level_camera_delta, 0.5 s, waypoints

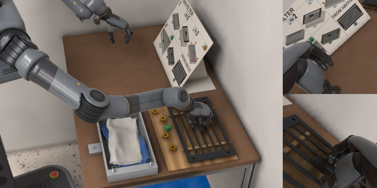R 220 1259 1254, 4 100 2, 95 -4 30, 27, tips 17 25 124, 25 68 125, 6 69 124, -13 40 66. L -110 1153 1694, -2 100 1, -99 -2 -11, 46, tips 17 -16 124, 26 -78 125, 6 -78 125, -15 -78 121. Base. Camera 1307, -1 66 75, 100 1 0

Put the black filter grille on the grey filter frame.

R499503500500500500498t500502500i500499500m500498501r500500501 L500500500500500500501t500501500i500500500m500500499r500500500
